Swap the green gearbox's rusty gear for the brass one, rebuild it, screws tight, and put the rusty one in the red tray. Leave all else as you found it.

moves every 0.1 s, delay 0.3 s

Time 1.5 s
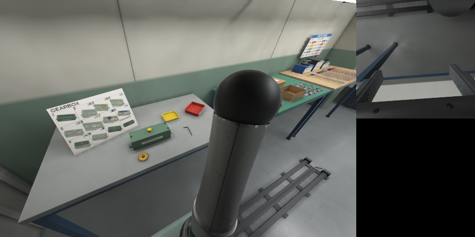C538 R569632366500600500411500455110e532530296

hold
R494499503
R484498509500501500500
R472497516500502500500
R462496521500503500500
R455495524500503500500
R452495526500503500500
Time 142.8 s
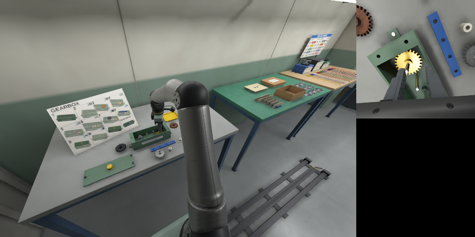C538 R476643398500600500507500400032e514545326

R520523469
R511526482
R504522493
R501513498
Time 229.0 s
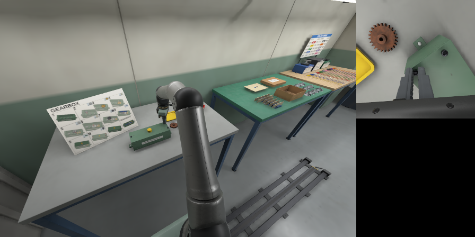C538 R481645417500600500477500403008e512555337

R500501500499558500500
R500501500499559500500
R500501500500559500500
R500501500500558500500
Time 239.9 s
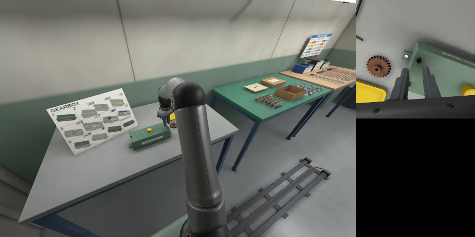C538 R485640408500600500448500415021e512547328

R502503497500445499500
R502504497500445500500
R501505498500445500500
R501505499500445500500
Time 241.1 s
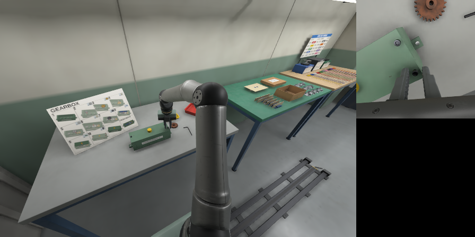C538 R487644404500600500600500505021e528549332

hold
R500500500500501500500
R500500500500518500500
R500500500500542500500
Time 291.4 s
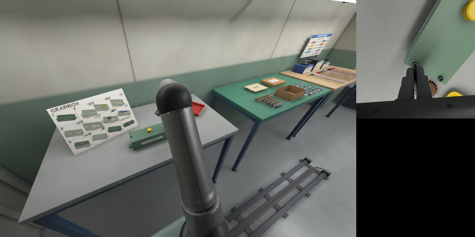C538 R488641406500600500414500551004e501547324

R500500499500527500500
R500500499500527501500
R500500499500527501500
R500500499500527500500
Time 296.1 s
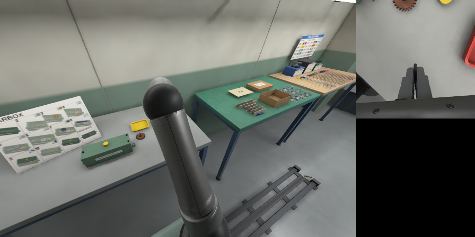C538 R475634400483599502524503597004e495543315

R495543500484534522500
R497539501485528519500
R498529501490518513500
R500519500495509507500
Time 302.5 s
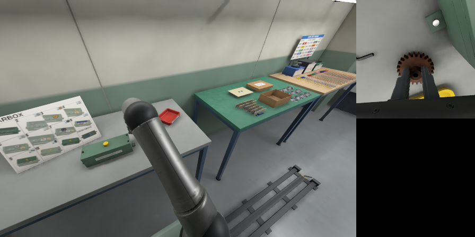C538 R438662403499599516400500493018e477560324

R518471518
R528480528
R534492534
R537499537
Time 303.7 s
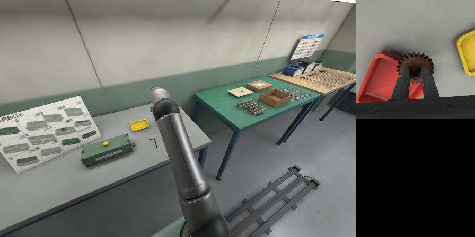C538 R472648438499599515400500493018e494568342

R511511512
R504508504
hold
hold
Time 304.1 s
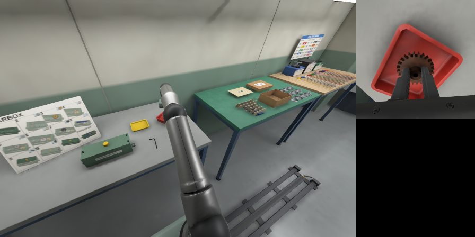C538 R483650449499599515400500493018e501580351

hold
R500507500
R500515500
R500518500
R500516499
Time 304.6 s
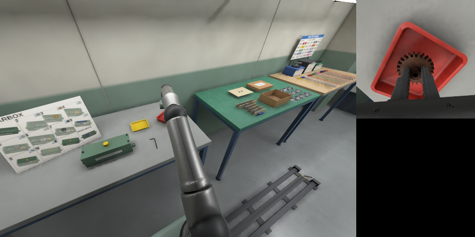C538 R484651450499599516400500493018e501581352

R500512500
R500508500
R500504500
hold
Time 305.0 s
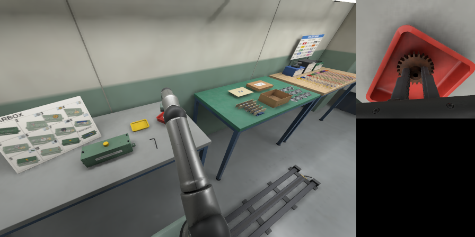C538 R484658450499599516400500493018e501583353

hold
hold
R500500500500500500514
hold
hold
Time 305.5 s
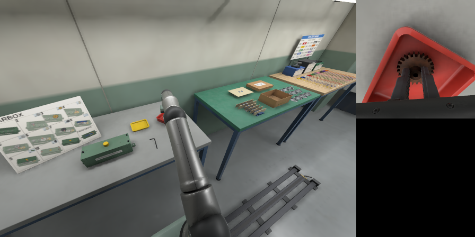C538 R484661450499599516400500493018e501584354

hold
R500494500
R500483500
R501470497
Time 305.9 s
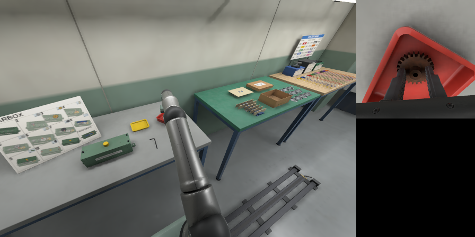C538 R484661450499599516400500493032e501584354

R502460491499500500500
R504458480497500500538
R507464468495500500500
R510469460494500499500
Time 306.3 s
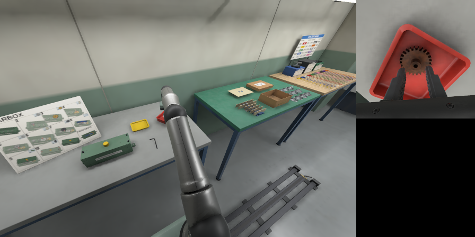C538 R484651449499599516400500493032e501581352

R510472457494500499500
R510473456494500500500
R510474457494500500500
R508478464495500499500
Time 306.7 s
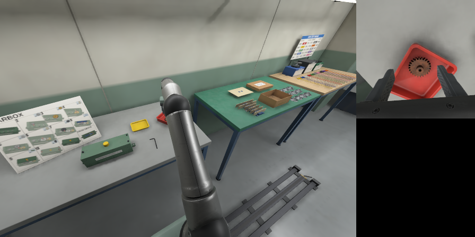C538 R488636435499600509400500493070e503565343

R506483473496500499500
R504490484
R502496493
R500499499499500500500
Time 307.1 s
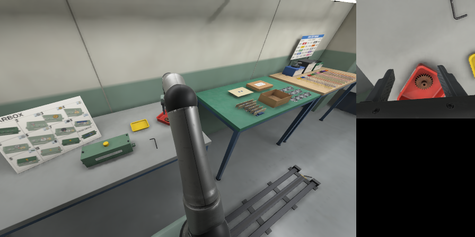C538 R491625418500600502400500493070e506550330

hold
hold
hold
hold
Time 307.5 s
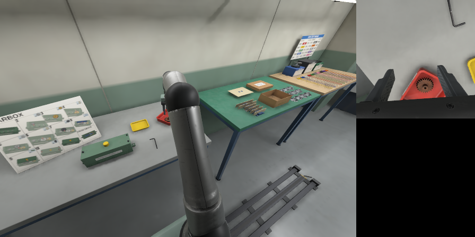C538 R492623415500600500400500493070e507547327

hold
hold
hold
hold
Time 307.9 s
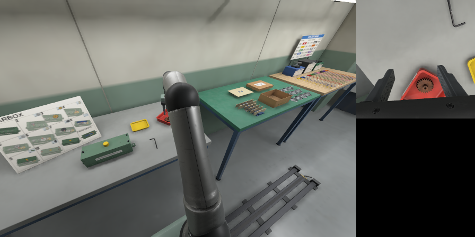C538 R492623415500600500400500493070e507547327

hold
hold
hold
hold
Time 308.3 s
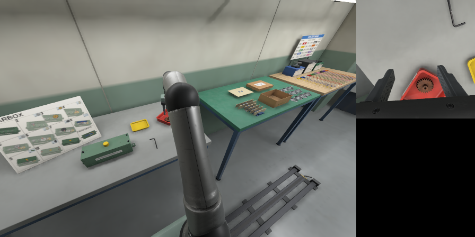C538 R492623415500600500400500493070e507547327

done
